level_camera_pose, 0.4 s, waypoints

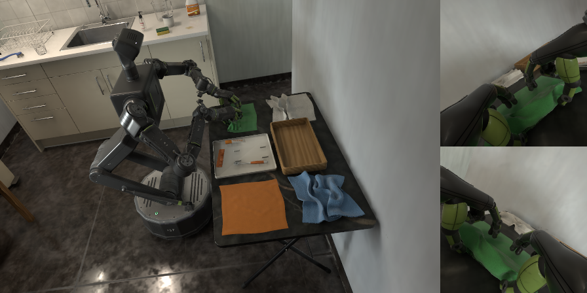R -72 1001 1324, 33 90 28, 89 -40 23, 56, tips 16 11 124, 24 82 125, 6 82 126, -10 40 66, -21 39 59. L -77 1000 1413, 33 90 -29, -89 40 23, 56, tips 16 -11 125, 24 -82 126, 6 -82 125, -10 -40 66, -21 -39 59. Base. Camera 1029, -10 66 74, 99 15 0
R482750581533590528589460523056t500500500i500500500m500500500r500500500l500500500 L481750603533590471411540523056t500500500i500500500m500500500r500500500l500500500 B500500500

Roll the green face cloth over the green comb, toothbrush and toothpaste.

R483750581533590528589460523056i500501500m500499500 L482750603533590471411540523056t498500500i500499499m500499500r500500499
